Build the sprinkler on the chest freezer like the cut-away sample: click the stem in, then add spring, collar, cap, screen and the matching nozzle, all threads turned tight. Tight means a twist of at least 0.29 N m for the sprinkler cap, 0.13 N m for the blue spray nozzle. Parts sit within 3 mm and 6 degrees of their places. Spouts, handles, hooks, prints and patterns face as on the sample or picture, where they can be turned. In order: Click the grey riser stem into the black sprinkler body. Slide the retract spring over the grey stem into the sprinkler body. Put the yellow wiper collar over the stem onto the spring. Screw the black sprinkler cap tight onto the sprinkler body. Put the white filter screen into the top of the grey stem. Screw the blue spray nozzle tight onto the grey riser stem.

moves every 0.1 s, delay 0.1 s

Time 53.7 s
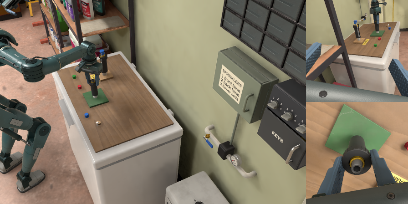C541 R422757578500600500407500536042e374694522 L296715721580507441444542428110e214753704

hold
hold
R500500500500496500500
R500500500500476500500
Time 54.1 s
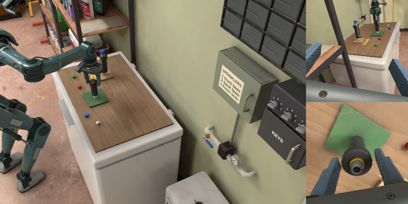C541 R422757579500600500407500536056e374694522 L296715721580507441444542428110e214753704

R500500500500455500500
R500500500500445500500
R501500500500443500500
R501500500500442500500
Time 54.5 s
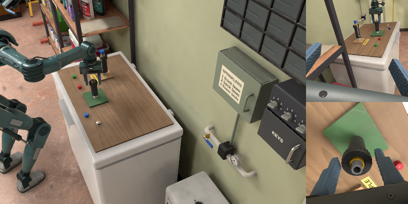C541 R422757579500600500401500483056e374694522 L296715721580507441444542428110e214753704

R500500500500442500500
R500500500500442500500
R500500500500442500500
R500500500500442500500
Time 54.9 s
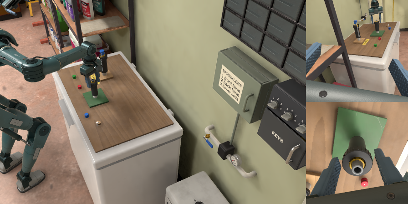C541 R422757578500600500447500415056e374694522 L296715721580507441444542428110e214753704

R500500500500442500500
R500499500500442500500
R500499500500442500500
R500500500500442500500e500503499
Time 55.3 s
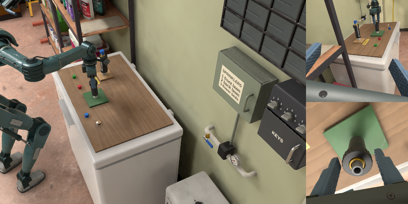C541 R422757579500600500528500404056e374694522 L296715721580507441444542428110e214753704

R500500500500442500500
R500500500501442500500
R500500500500442500500
R500500500500442500500
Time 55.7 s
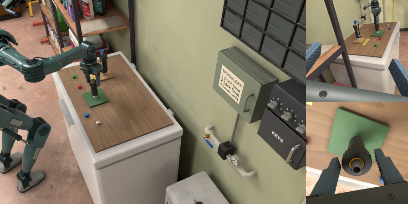C541 R422757578500600500590500457056e374695522 L296715721580507441444542428110e214753704

R500500500500442500500
R500500500500442500500
R500500500500442500500
R500500500500442501500
